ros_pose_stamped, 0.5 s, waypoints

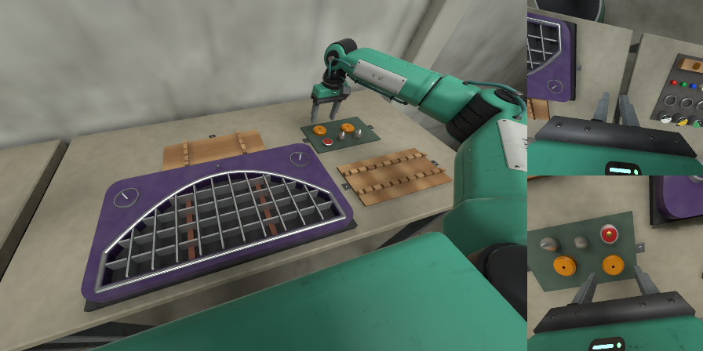R 663 -416 927, 0 1 -100, -1 100 1, 68. L 413 483 1107, 0 0 -100, -1 100 0, 22. Base. Head -17 50. Camera 128 -22 1343, 61 -19 -77, -29 -96 0
right_pose: {position: {x: 0.6628, y: -0.4156, z: 0.9274}, orientation: {x: 0.003, y: -1.000, z: -0.005, w: 0.001}}
right_gripper: {position: 0.0682}
left_pose: {position: {x: 0.4134, y: 0.4826, z: 1.1073}, orientation: {x: -0.003, y: 1.000, z: 0.001, w: 0.002}}
left_gripper: {position: 0.0224}
base: {forward: 0.0000, left: 0.0000, turn_left: 0.000}
head: {pan: -0.296, tilt: 0.874}

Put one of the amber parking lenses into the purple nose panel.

right_pose: {position: {x: 0.6686, y: -0.4217, z: 0.8738}, orientation: {x: 0.003, y: -1.000, z: -0.005, w: 0.000}}
left_pose: {position: {x: 0.4133, y: 0.4825, z: 1.1073}, orientation: {x: -0.003, y: 1.000, z: 0.001, w: 0.002}}
